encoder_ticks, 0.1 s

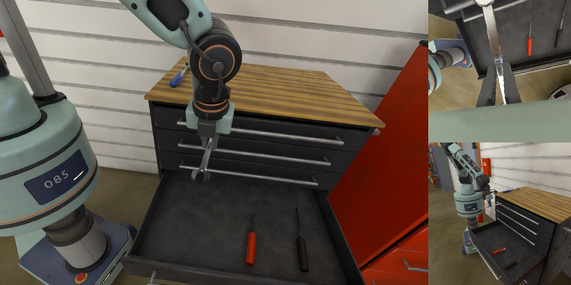R joints 24 42 46 108 -25 42 -69, 531 143 368, -4 21 -98, 98 21 1, 11. Torso joints 193. Camera 653 -190 658, -26 75 -60, 92 38 8
2322,2522,2576,3281,1761,2529,1258,11,193

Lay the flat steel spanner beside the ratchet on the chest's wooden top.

2332,2453,2632,3294,1813,2581,1264,0,193
